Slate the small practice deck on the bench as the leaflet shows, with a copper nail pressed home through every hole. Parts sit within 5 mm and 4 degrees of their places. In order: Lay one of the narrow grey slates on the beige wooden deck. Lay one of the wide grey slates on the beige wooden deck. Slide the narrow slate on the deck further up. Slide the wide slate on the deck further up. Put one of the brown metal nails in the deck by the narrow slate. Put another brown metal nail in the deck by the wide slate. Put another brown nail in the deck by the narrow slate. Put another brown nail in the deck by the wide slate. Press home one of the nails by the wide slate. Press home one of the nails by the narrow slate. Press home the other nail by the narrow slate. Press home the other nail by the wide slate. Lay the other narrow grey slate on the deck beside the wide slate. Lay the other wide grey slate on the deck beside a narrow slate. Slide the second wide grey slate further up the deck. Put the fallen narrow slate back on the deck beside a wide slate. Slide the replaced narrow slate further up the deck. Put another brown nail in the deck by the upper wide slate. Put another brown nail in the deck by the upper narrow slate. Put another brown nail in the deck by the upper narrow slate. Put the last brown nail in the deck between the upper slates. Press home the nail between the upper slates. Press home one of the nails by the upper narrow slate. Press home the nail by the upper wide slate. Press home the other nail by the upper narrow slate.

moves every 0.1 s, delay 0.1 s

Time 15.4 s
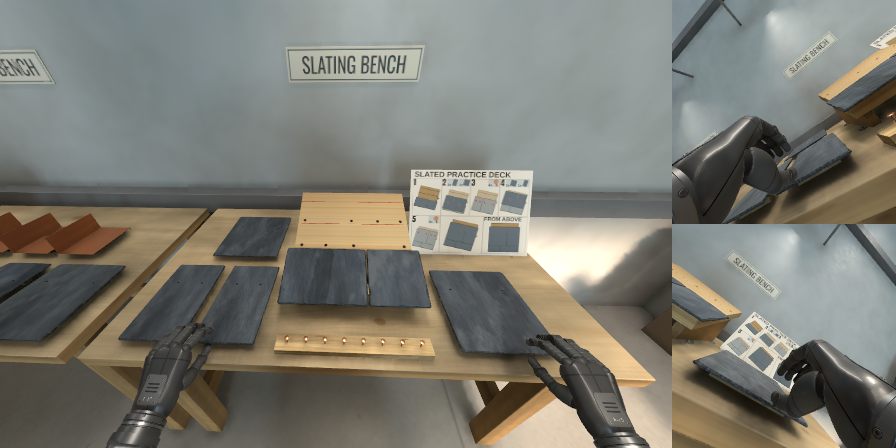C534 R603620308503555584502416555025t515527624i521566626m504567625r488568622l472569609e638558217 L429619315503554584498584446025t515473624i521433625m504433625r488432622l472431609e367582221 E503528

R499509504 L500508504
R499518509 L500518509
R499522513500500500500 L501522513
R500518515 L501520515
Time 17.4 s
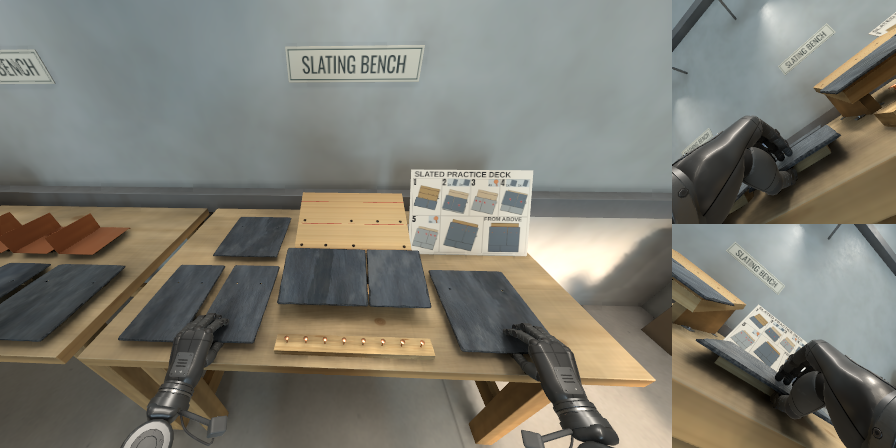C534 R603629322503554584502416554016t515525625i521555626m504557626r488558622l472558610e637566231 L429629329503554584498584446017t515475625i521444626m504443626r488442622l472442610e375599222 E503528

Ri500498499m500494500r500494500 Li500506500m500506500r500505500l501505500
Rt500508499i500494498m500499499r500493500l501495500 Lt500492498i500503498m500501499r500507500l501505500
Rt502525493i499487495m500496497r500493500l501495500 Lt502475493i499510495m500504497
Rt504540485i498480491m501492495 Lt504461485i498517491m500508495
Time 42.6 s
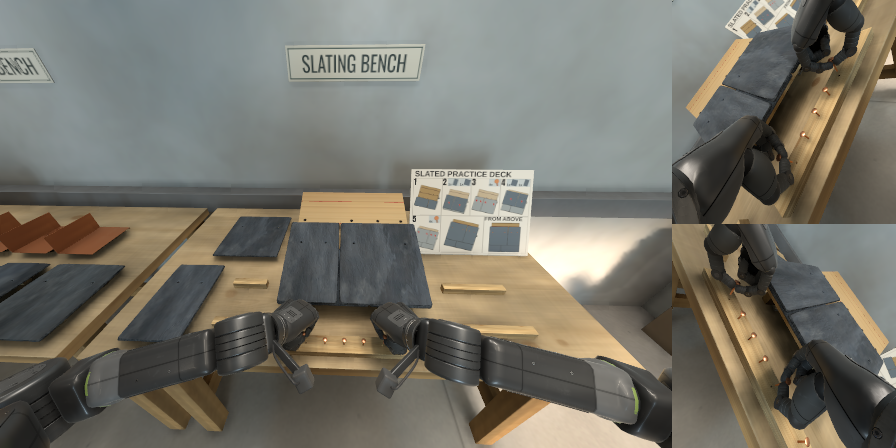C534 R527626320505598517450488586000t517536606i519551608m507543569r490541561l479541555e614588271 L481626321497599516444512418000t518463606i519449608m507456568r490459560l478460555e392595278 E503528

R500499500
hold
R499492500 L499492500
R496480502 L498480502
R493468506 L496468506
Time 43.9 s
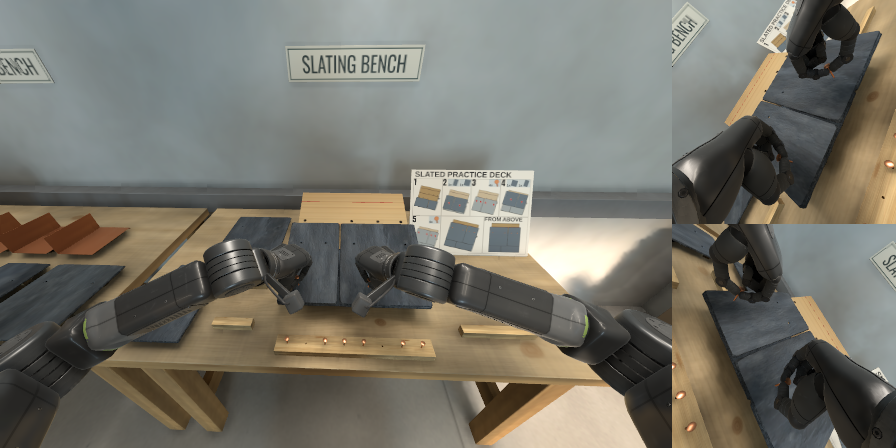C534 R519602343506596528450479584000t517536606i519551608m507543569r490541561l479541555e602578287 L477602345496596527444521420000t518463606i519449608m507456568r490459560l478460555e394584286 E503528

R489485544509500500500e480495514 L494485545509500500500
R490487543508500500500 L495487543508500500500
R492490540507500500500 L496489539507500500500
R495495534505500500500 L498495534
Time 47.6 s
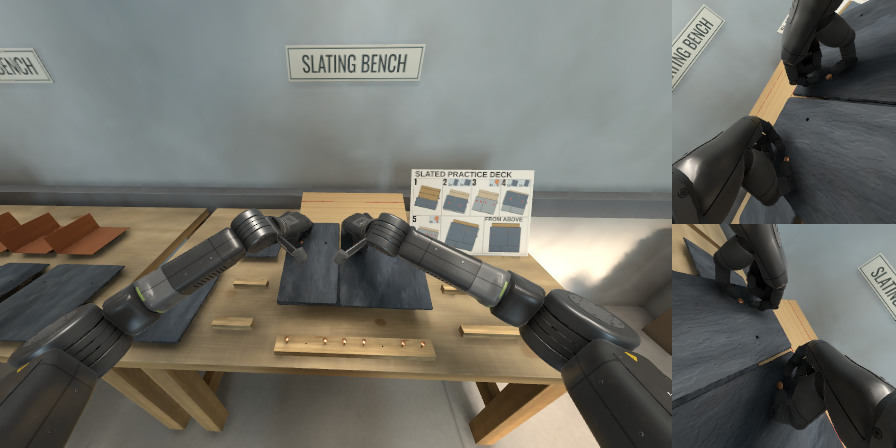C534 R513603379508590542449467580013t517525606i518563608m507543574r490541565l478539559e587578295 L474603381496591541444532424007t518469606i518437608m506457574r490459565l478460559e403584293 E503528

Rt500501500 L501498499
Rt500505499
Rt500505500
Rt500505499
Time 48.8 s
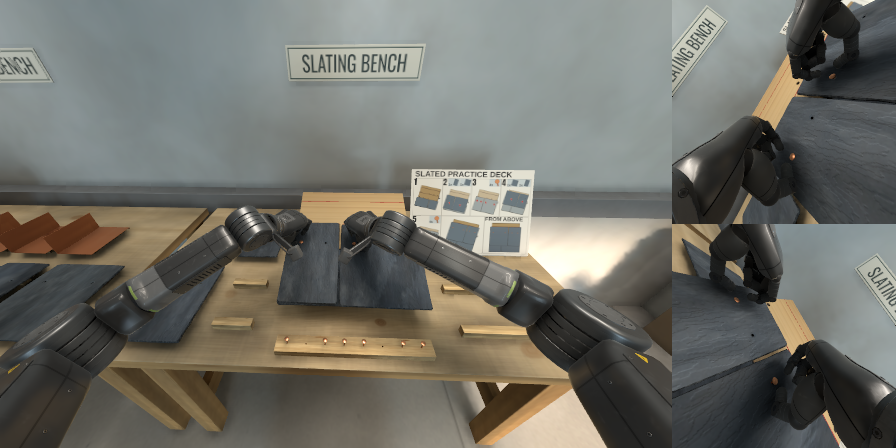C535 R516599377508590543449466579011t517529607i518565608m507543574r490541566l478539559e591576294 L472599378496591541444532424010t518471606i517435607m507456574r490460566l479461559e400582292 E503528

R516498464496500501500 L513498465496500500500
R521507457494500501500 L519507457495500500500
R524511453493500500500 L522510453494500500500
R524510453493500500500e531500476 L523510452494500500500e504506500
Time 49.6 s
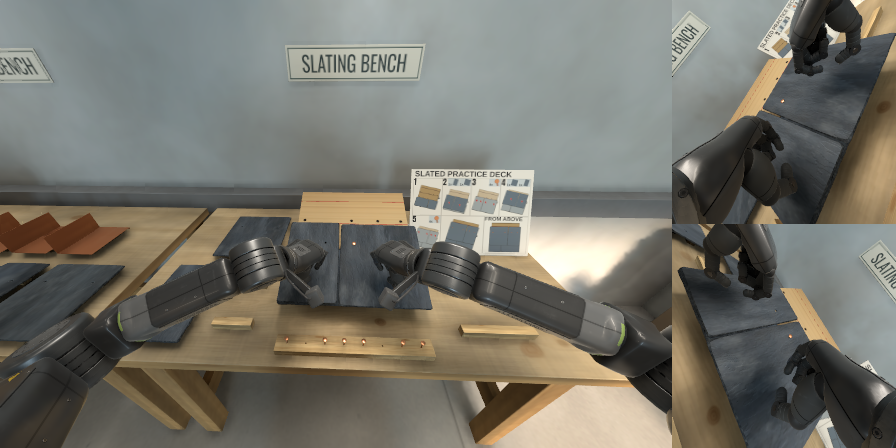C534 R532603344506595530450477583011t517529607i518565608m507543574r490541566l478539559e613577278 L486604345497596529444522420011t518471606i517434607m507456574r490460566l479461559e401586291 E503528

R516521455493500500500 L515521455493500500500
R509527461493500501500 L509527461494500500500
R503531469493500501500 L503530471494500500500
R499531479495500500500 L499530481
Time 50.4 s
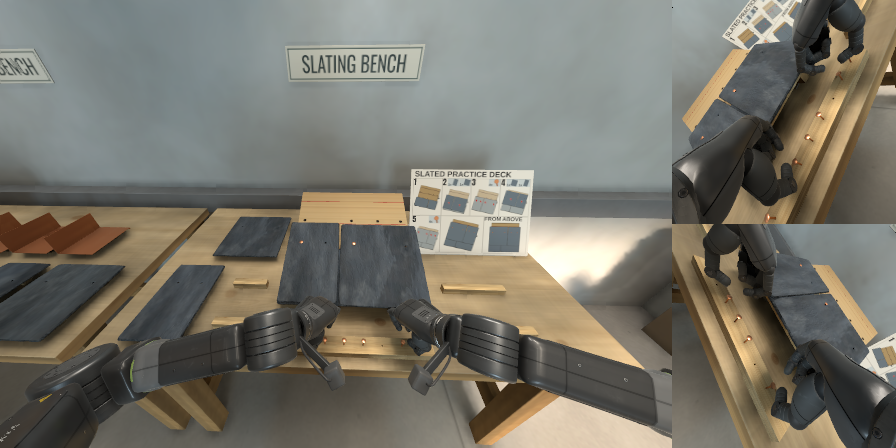C534 R539626319505599516450488586011t517529607i518565608m507543574r490541566l478539559e622584262 L492626321497599516444512418011t518471606i517434607m507456574r490460566l479461559e403600284 E503528

L499507500
hold
R500499500
hold
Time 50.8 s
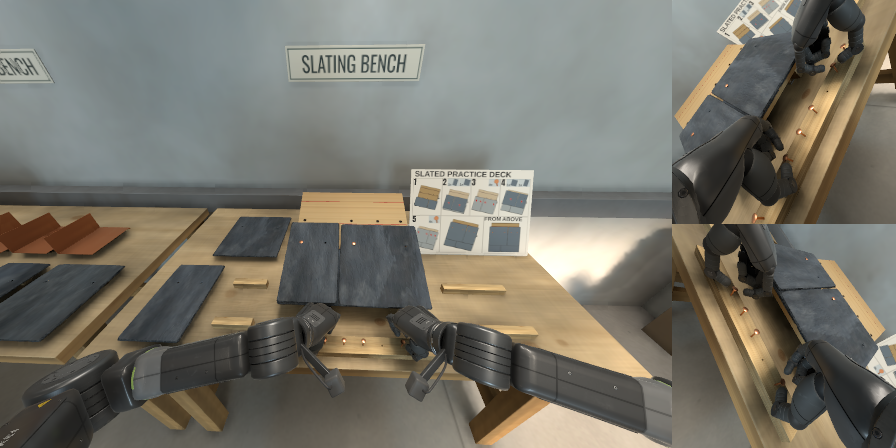C534 R539629320505599516450488586011t517529607i518565608m507543574r490541566l478539559e622585261 L492629321497599516444512418011t518471606i517434607m507456574r490460566l479461559e403600284 E503528

hold
R499490499500499500500t500494500i499505500
R499482499t499489501i498511500
R498480500500495499500t498485505i497515505
R497483501500491499500t497484511i498517513
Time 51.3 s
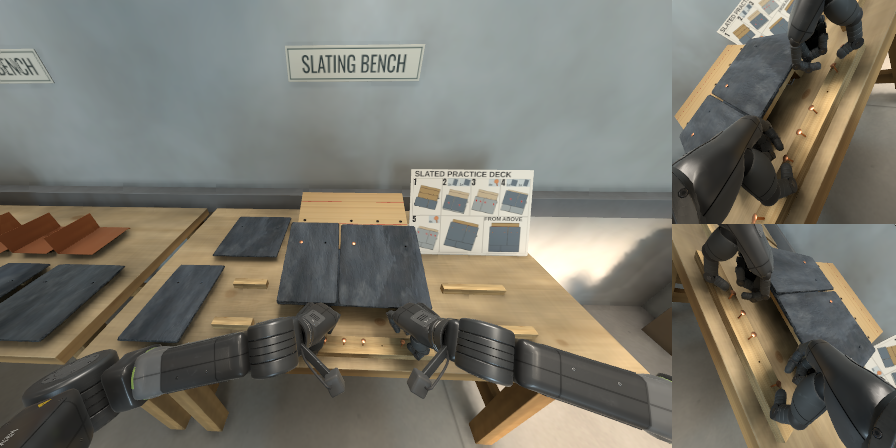C534 R538625320505599516449488585022t517521607i517573608m507543574r490541566l478539559e623582262 L492629321497599516444512418011t518471606i517434607m507456574r490460566l479461559e403600284 E503528

R496485502500489499500t498485515i499514516
R495489502499488499500t502482512i500515511
R495491503499488498500t501483506i500515504
R495491502499487498500t502486501i501513500
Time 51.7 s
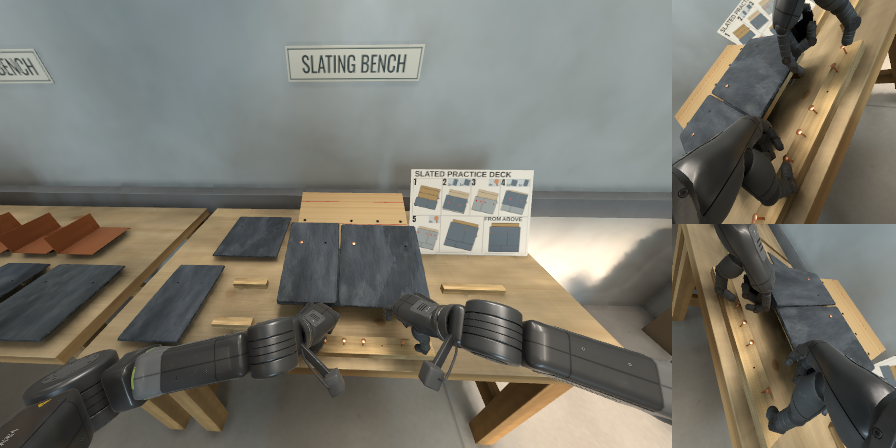C534 R537620321504599516437490577050t515503623i515592624m507543574r490541566l478539559e623579263 L492629321497599516444512418011t518471606i517434607m507456574r490460566l479461559e403600284 E503528

R495491502500487499500t499492499i500508498
R495491502500488499500t499495499i500503499
R496491502500488499500
R495491502499487499500
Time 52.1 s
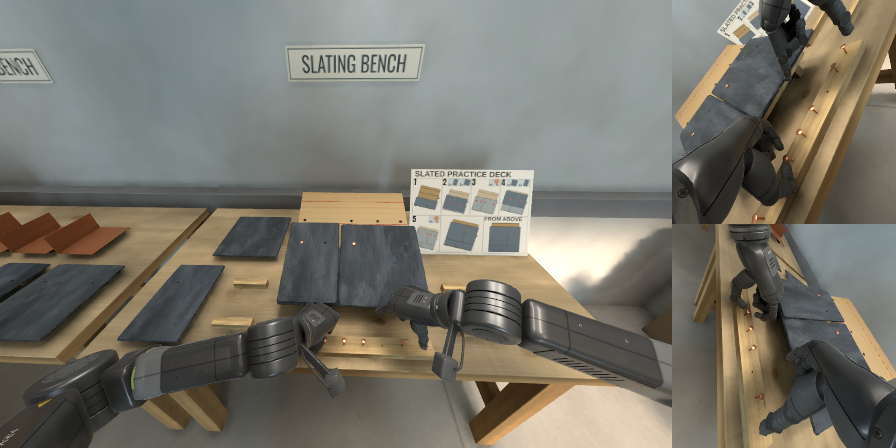C534 R535617322503599516424492564069t516489623i515603625m507543574r490541566l478539559e623576265 L492629321497599516444512418011t518471606i517434607m507456574r490460566l479461559e403600284 E503528

R495491502499487499500
R495491502500488498500
R496491502500488498500
R495491502499487499500e497492508
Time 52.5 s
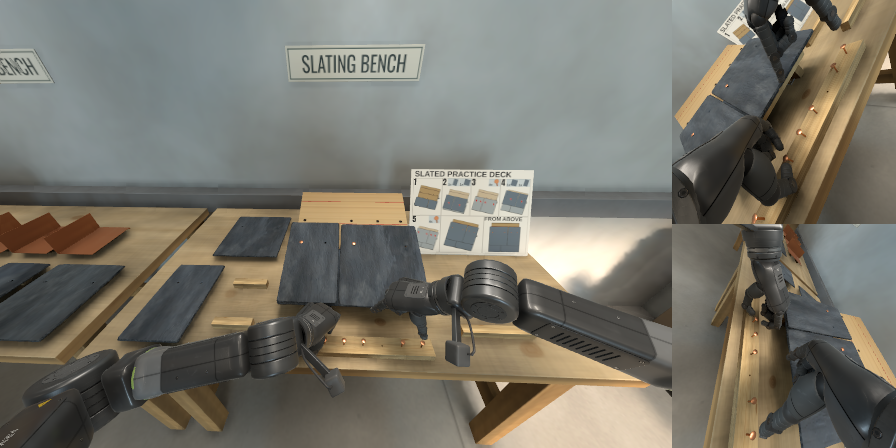C534 R533613323502599516413494549071t515487623i515603625m507543574r490541566l478539559e622574268 L492629321497599516444512418011t518471606i517434607m507456574r490460566l479461559e403600284 E503528

R495491502499487499500
R495491502500488499500
R496491501500488498500
R495491501499487498500
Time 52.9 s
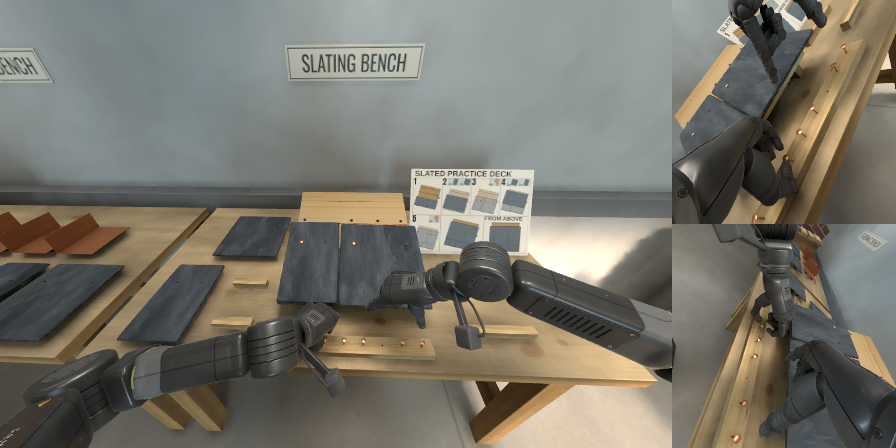C534 R531610324501599515405496532071t515487623i515603625m507543574r490541566l478539559e620571271 L492629321497599516444512418011t518471606i517434607m507456574r490460566l479461559e403600284 E503528

R495491502499488499500
R495492503500488499500
R496496503500490499500
R497501504500491499500
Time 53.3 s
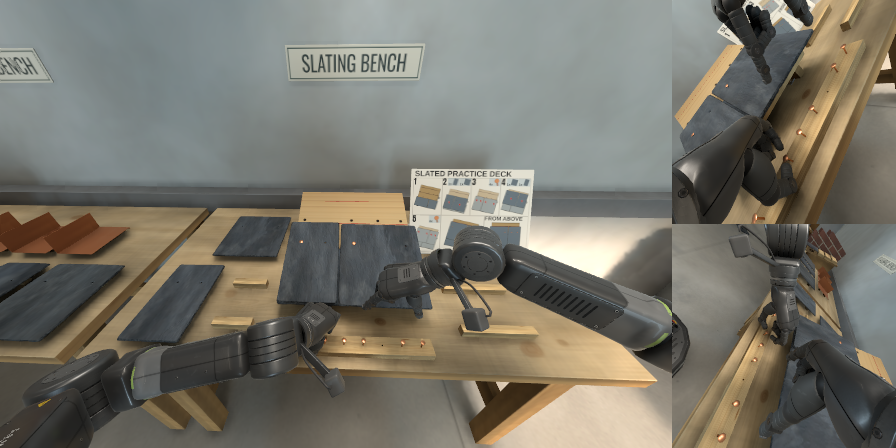C534 R529606325500599515401499512071t515487623i515603624m507543574r490541566l478539559e616570276 L492629321497599516444512418011t518471606i517434607m507456574r490460566l479461559e403600284 E503528

R498508505500494499500
R499514505
R500516505
R500513505500500500500
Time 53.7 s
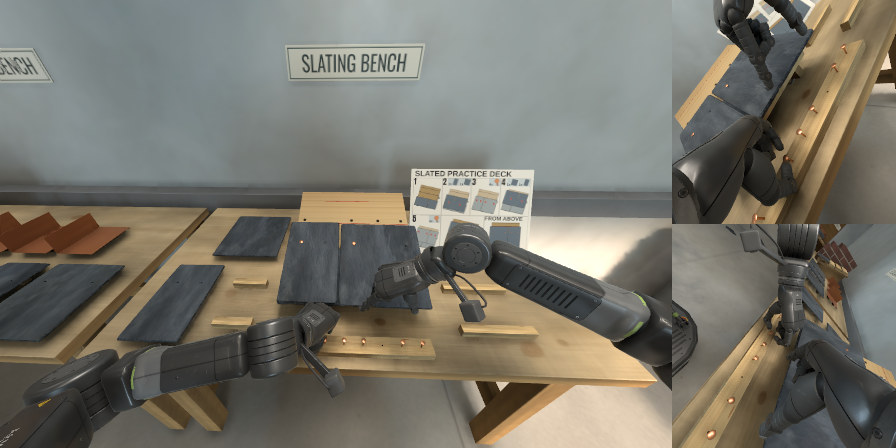C534 R529610327500599514400500505071t515487623i515603624m507543574r490541566l478539559e615572277 L492629321497599516444512418011t518471606i517434607m507456574r490460566l479461559e403600284 E503528

R500510504
R500508504
R500506504
R500504504
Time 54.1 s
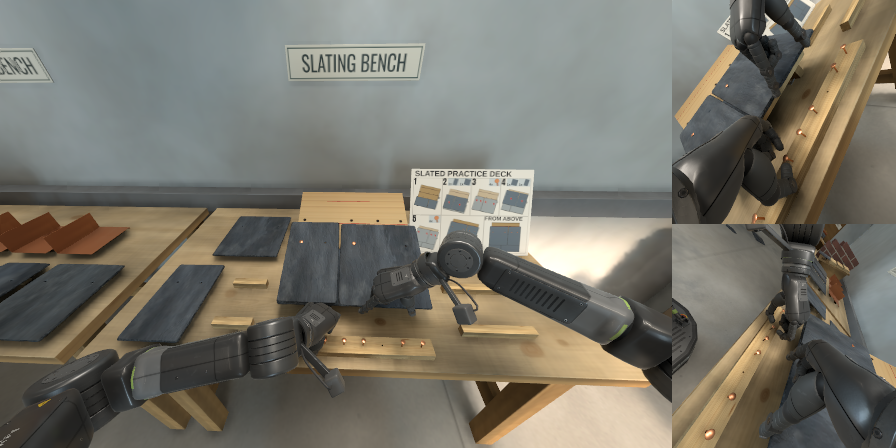C534 R529615330500599514400500505071t515487623i515603624m507543574r490541566l478539559e614574278 L492629321497599516444512418011t518471606i517434607m507456574r490460566l479461559e403600284 E503528

R500501505
R500499505
R501497505500499500500
R502496505500498499500
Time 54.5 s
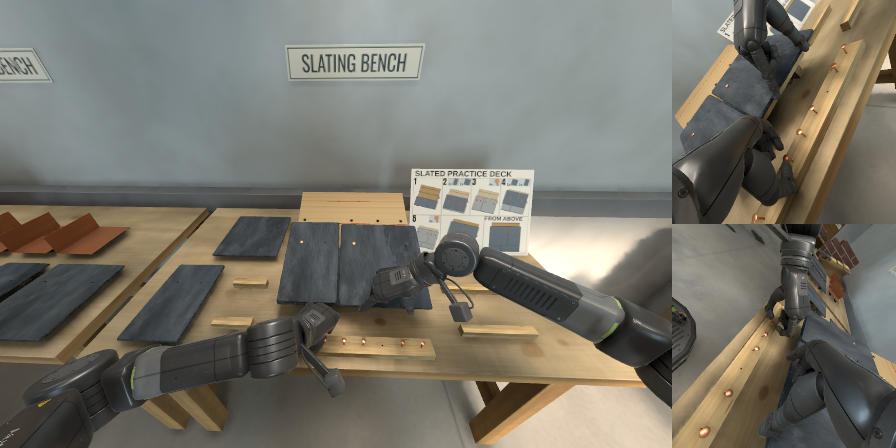C534 R529616332500599514400500505071t516487623i515603625m507543574r490541566l478539559e613575279 L492629321497599516444512418011t518471606i517434607m507456574r490460566l479461559e403600284 E503528

R502496505i499503499
R501497503501500500500t496500500
Rt495500500i499504499
R500498502t494500500
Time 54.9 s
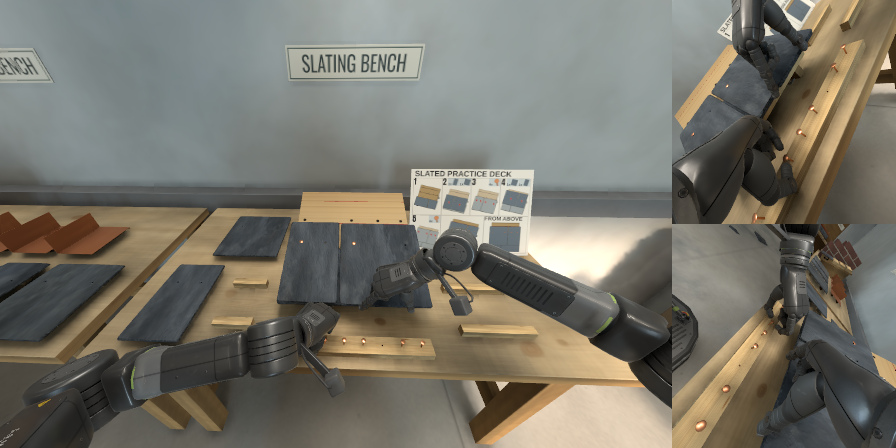C534 R530616333501599514400500503071t519488623i516604624m507543574r490541566l478539559e612575279 L492629321497599516444512418011t518471606i517434607m507456574r490460566l479461559e403600284 E503528

Rt493500500i498503499
hold
Rt493500499
Rt493500499
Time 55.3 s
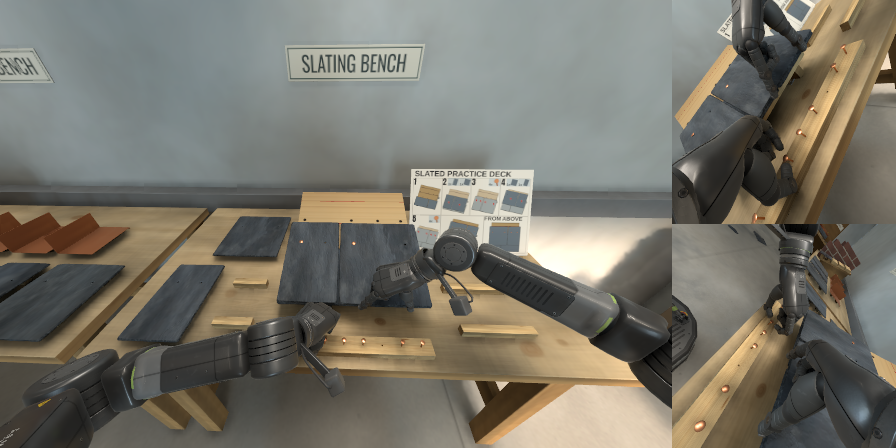C534 R529616334501599514400500503072t517488623i516606624m507543574r490541566l478539559e612575280 L492629321497599516444512418011t518471606i517434607m507456574r490460566l479461559e403600284 E503528

Rt493500499
Rt492500499i497502499
hold
Ri497501499
Rt492500499
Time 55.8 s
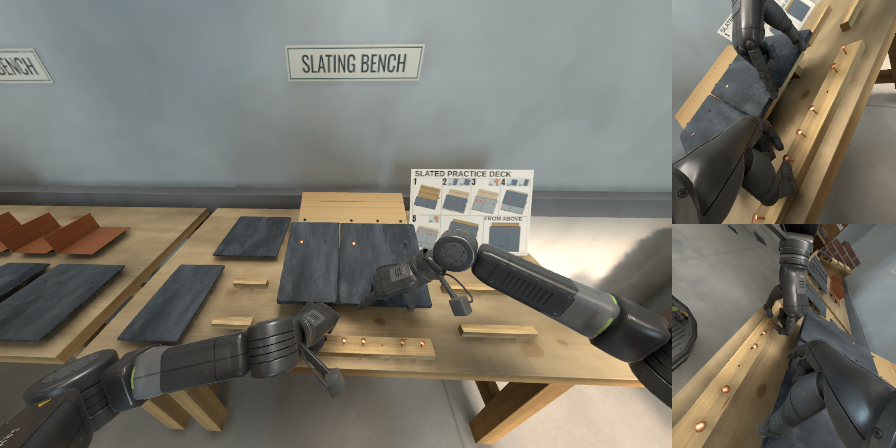C534 R529616334501599514400500504072t516488623i515607623m507543574r490541566l478539559e612575280 L492629321497599516444512418011t518471606i517434607m507456574r490460566l479461559e403600284 E503528

Rt491500499
Rt490501499
Rt491501499i498500500
Rt491502499
Rt492503499
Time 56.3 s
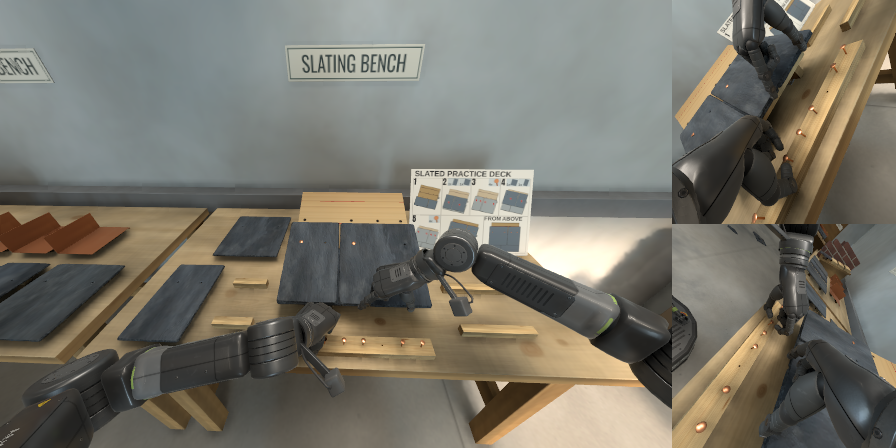C534 R529616333500599514400500504072t516488623i515606623m507543574r490541566l478539559e612575280 L492629321497599516444512418011t518471606i517434607m507456574r490460566l479461559e403600284 E503528

Rt494503500
R500496502t496504500
R500493498t494504500
R500491493t496504501i499497501e504492498
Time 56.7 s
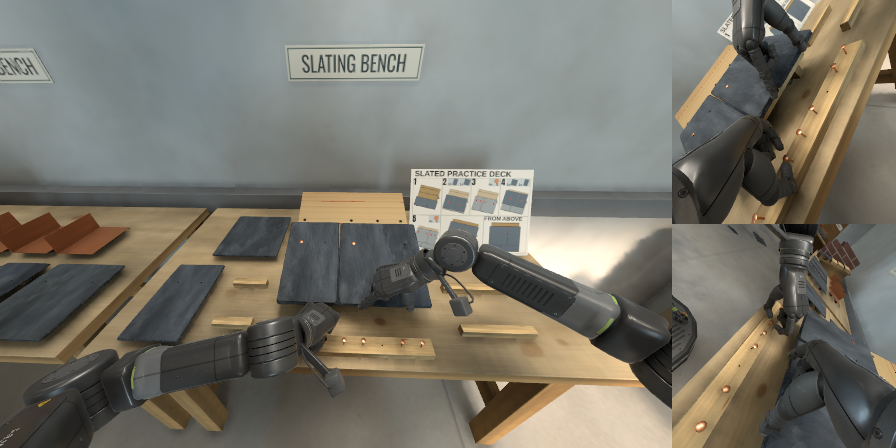C534 R529616333500599514400500504070t517490623i515606623m507543574r490541566l478539559e612575280 L492629321497599516444512418011t518471606i517434607m507456574r490460566l479461559e403600284 E503528

R500488490t499506502i500492502
R499487488t501507502i501488502
R500489488500502500500t502508501i501488501
R501491489500506500500t501508499i501489494
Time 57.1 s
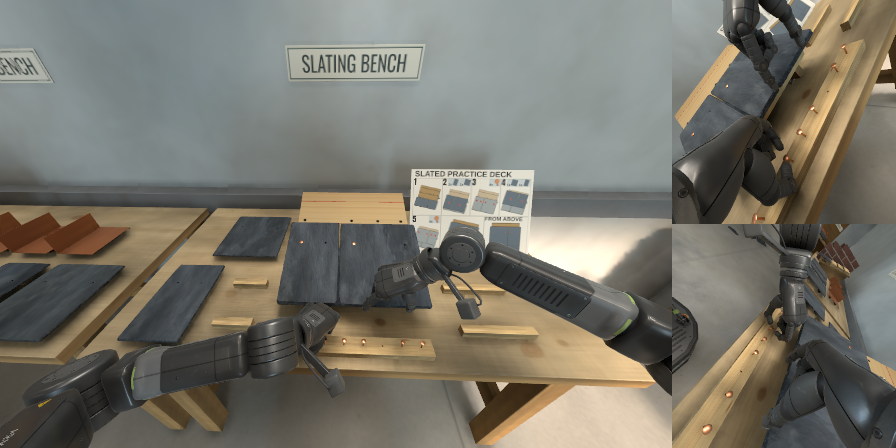C534 R529611329500599515400500504057t515498625i515596626m507543574r490541566l478539559e614572278 L492629321497599516444512418011t518471606i517434607m507456574r490460566l479461559e403600284 E503528

R503495492500509501500t500508495i500489489
R503500494501511502500t500509489i501488483
R504503495501513502500t501511483i501489487
R504504495500514501500t501509486i501490493
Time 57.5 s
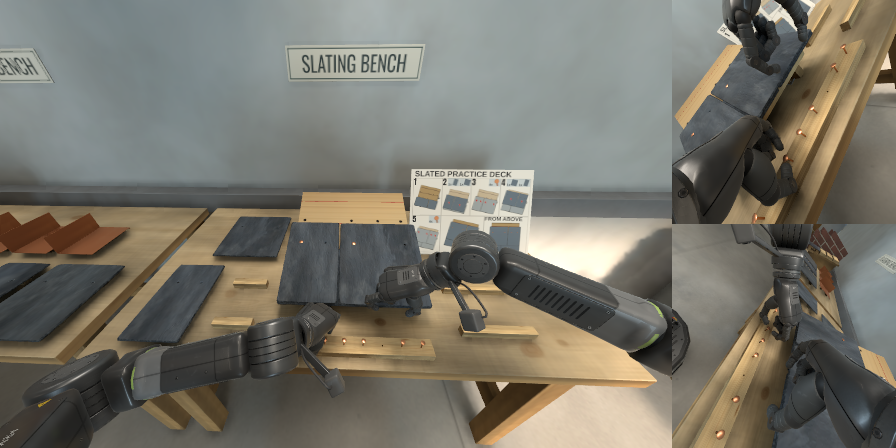C534 R531611326501599515402498520034t516512615i516577609m507543574r490541566l478539559e618571274 L492629321497599516444512418011t518471606i517434607m507456574r490460566l479461559e403600284 E503528

R504504495500514501500t501511492i501490499
R504504495501514502500t501511497i501495500
R504503495501514502500t501511499i501495500
R504503495501514501500t500501500i500499499
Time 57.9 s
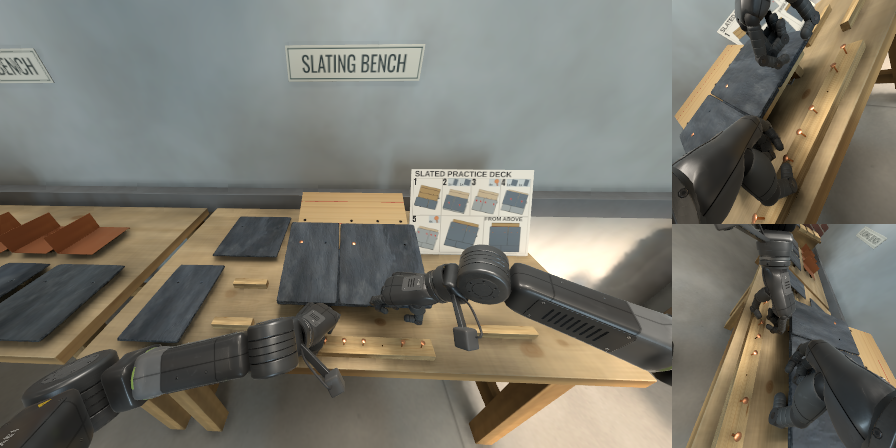C534 R533613325502599515409495540016t517525606i517569608m507543574r490541566l478539559e621572269 L492629321497599516444512418011t518471606i517434607m507456574r490460566l479461559e403600284 E503528

R504503495501514501500t499494500i500499500l501500499
R504504495501514502500t499497500i500497500l501500500
R504504495500514502500t500503500
R504503495500514501500i500498500
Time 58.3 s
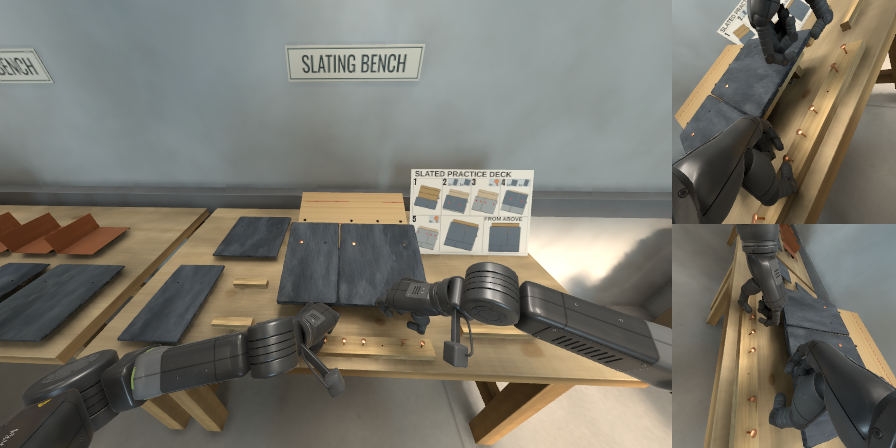C534 R535614323502599516418493556018t516522606i517566608m507543574r490541566l479539559e623573267 L492629321497599516444512418011t518471606i517434607m507456574r490460566l479461559e403600284 E503528

R503503495501514501500t501505500
R503503495501513501500t501500500i500499500
R504503495501514502500t500499500
R504504496501514502500t500501500i500500501
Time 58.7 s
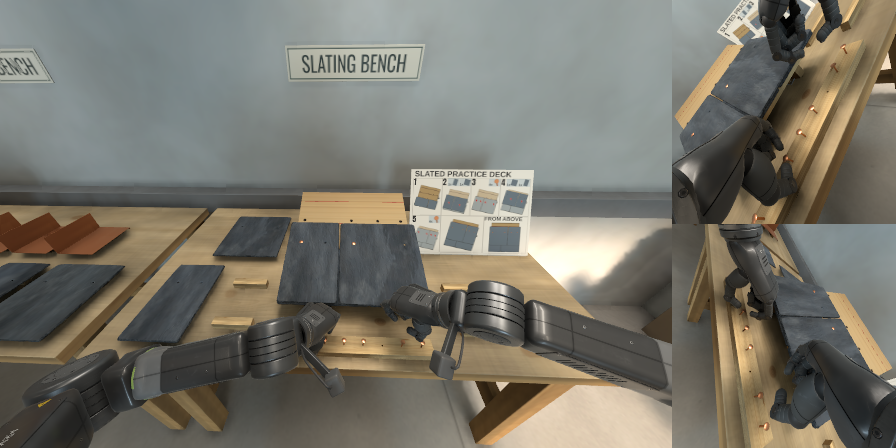C534 R536616322504599516431491572013t517526607i518565608m507543574r490541566l479539559e623576265 L492629321497599516444512418011t518471606i517434607m507456574r490460566l479461559e403600284 E503528

R504505495501513501500t500501500i500499500e500504498
R503506496500511501500l500500499
R502509497500509501500t500501499i500500499l499500500
R501513497500507500500t500502500i500501500l500500501
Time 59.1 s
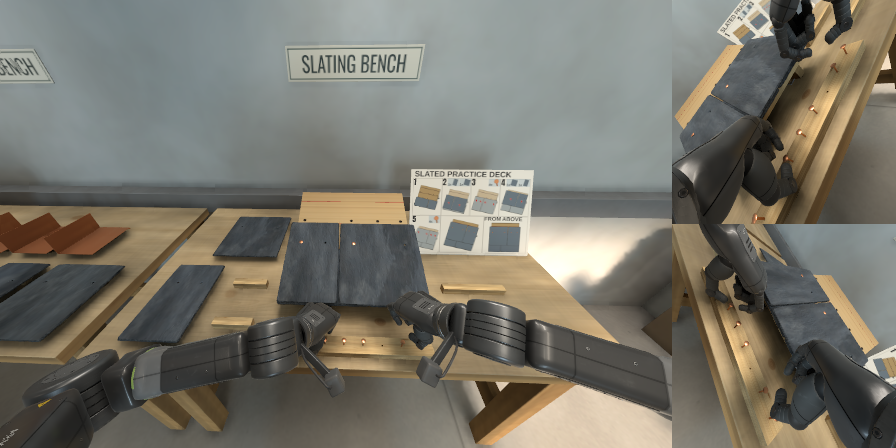C534 R538619320504599516445489583012t517527607i518564608m507543574r490541566l479539559e623578264 L492629321497599516444512418011t518471606i517434607m507456574r490460566l479461559e403600284 E503528

R501515497500504500500l500500501
R500517498500502500500
R500516499
R499513499
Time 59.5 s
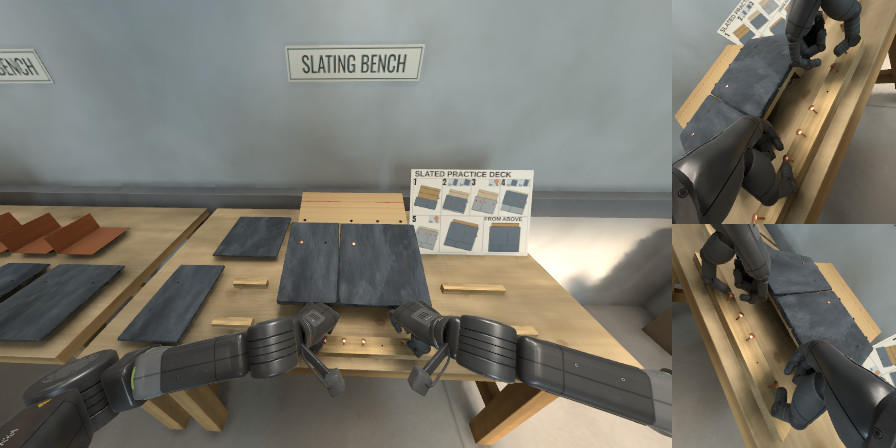C534 R539627320505599516450489586011t517529607i518565608m507543574r490541566l479539560e623583262 L492629321497599516444512418011t518471606i517434607m507456574r490460566l479461559e403600284 E503528

R499508499
hold
hold
hold
R500501499 L499502499
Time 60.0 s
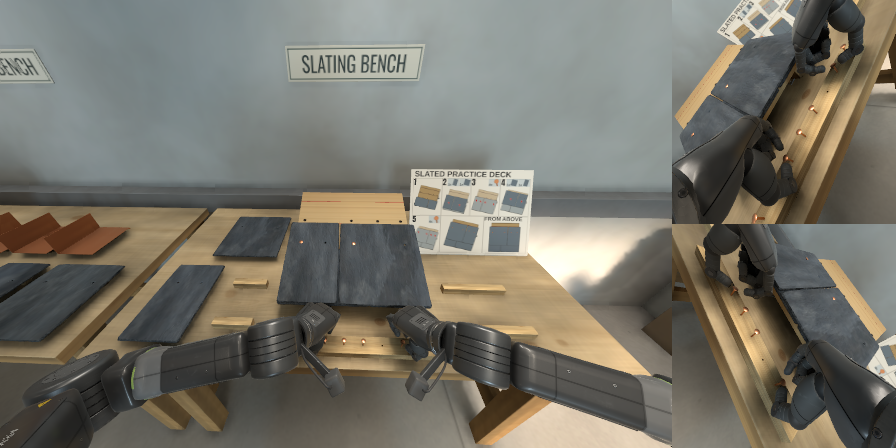C534 R538629320505599516450489586011t517529607i518565608m507543574r490541566l479539560e622584262 L492629321497599516444512418011t518471606i517434607m507456574r490460566l479461559e403600284 E503528

R500504499 L499505498
R500506499 L499507498
R499506498 L500507498
L500504499
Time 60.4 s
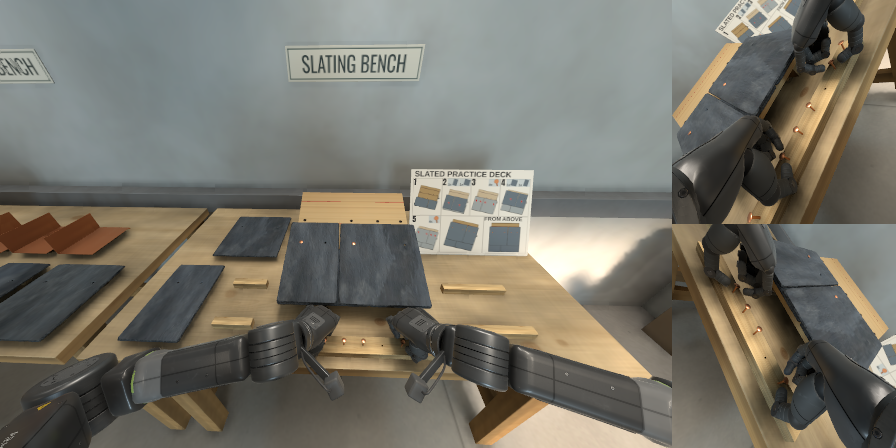C534 R539631319505599516450489586011t517529607i518565608m507543574r490541566l479539560e622585262 L492631321497599516444512418011t518471606i517434607m507456574r490460566l479461559e402601283 E503528

hold
R500499500
Rt500503500i500497500 Lt500497500i500502500
Rt500505500i500495500 Lt500495500i501505500
hold
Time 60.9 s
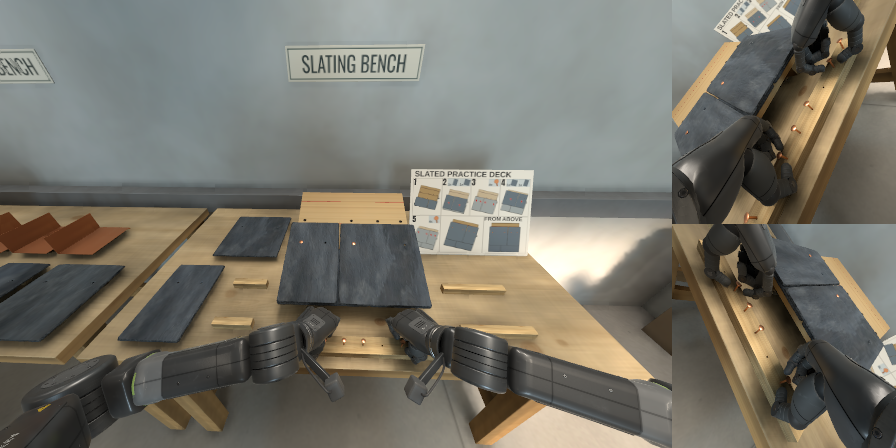C534 R539632319505599516450489586010t517529607i518565608m507543574r490541566l479539560e622585261 L492632321497599516444512418010t518471606i517435607m507456574r490460566l479461559e402602282 E503528

Ri501495500 Li501505500
Ri501495500 Li500505500
Rt500501500i501495500 Lt500499500i500505500
Rt500502500i500495500 Lt500498500i500505500
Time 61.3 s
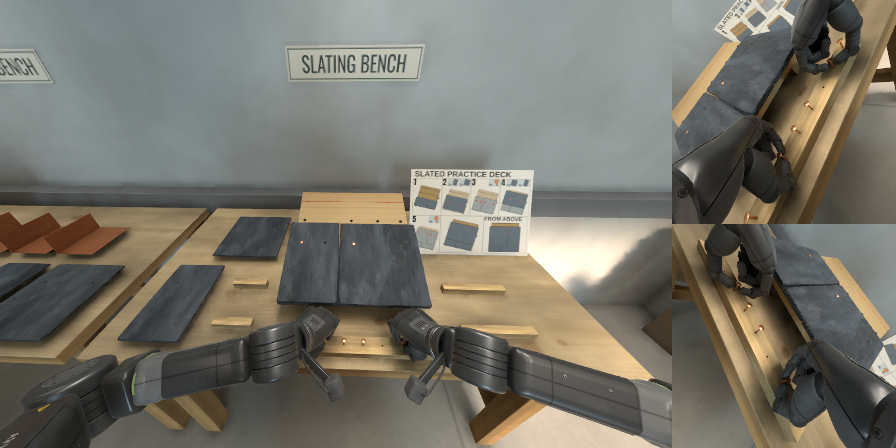C534 R539632319505599516450489586002t517534607i519557608m507543574r490541566l479539560e622585261 L492632321497599516444512418002t518466606i518442608m507456574r490460566l479461559e402602283 E503528

Rt500503500i500495500 Lt500497500i501505500
Rt500503500i500495500 Lt500497500i501505500
Rt500504500 Lt500497500
Rt500499499i500499499 Lt500497500i499500500
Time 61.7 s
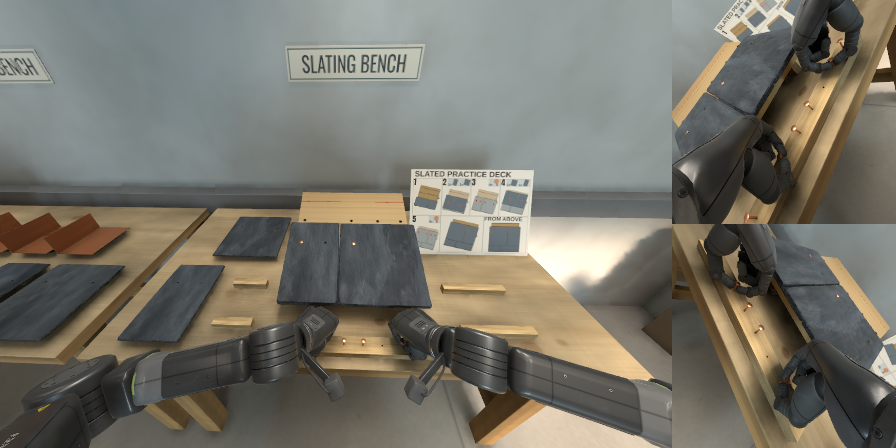C534 R539632319505599516450489586000t517537607i519552609m507543574r490541566l479539560e622585261 L492632321497599516444512418000t518463606i519447608m507456574r490460566l479461559e402602283 E503528

Rt501501498i501498498m500500499r500500499l500500499 Lt500500499i500501499r500500499
Rm500500497r500500497l500500497 Li500502498m500500498r500500497l500500498
Rt500503499i500497499 Lt500499499i501504498m500500497
Ri500497499m500500497r500500497l501500497 Lm500500497r500500497l500500497
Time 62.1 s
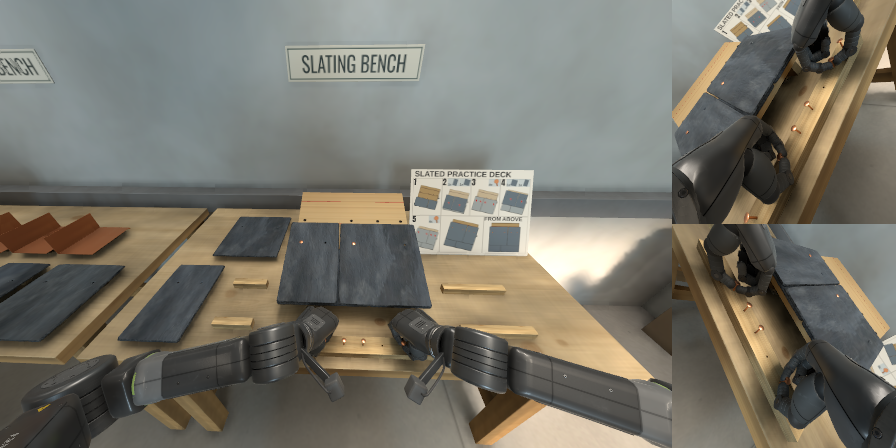C534 R539632319505599516450489586000t518537606i520552608m507543573r490541564l479539559e622585261 L492632321497599516444512418000t517463606i519448608m507456573r491460565l479461559e402602282 E503528

Rm500500497l501501498 Li500502500m500500497r500500497
Rr499501498l500501498 Lm500500497l500499498
R499498499 L500498499r499499498
R499492499t501502499 L500493499
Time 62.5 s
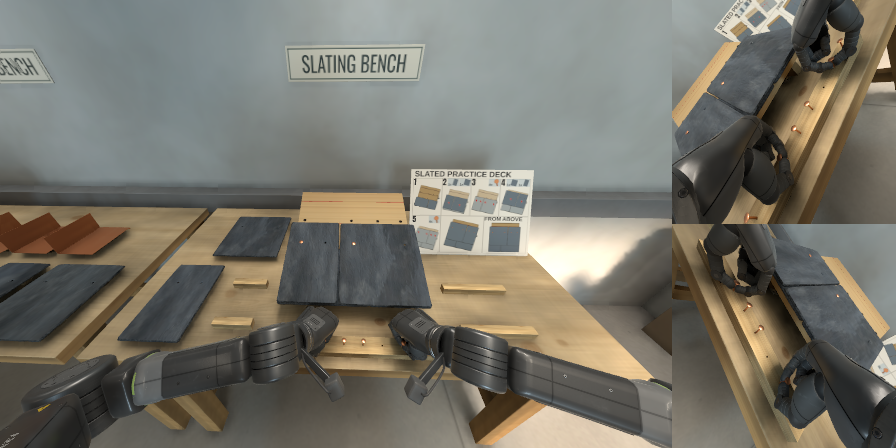C534 R539632319505599516450489586000t517537606i519551608m507544569r490541561l479540555e622585261 L492632321497599516444512418000t517463606i519449608m507456569r491460561l479460556e403602283 E503528

R500486499 L499487499
R500484499 L499484499t501497499i501503499
R500485499 L499485499
R499490500 L500490499
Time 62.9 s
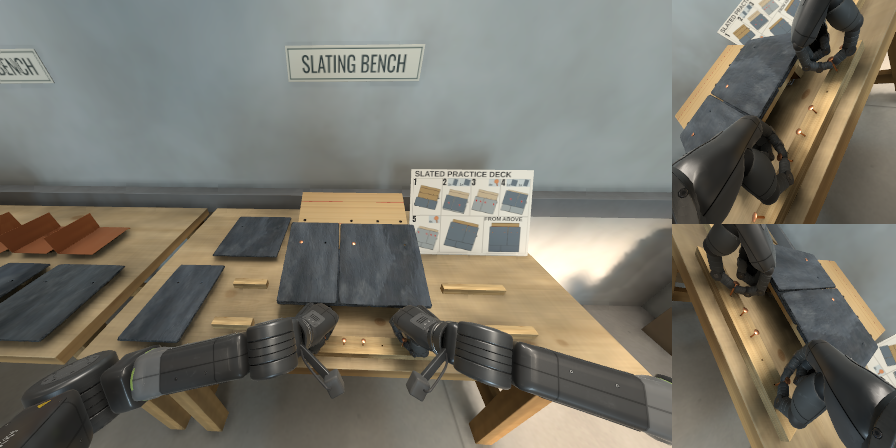C534 R539627319505599516450489586000t518537606i519551608m507543568r490541561l478540555e623583262 L492627321497599516444512418000t517463606i519449608m507456568r490459561l478460555e403600284 E503528

hold
R499499499
R500499499
R500496499 L500496500
R501484501 L499484501
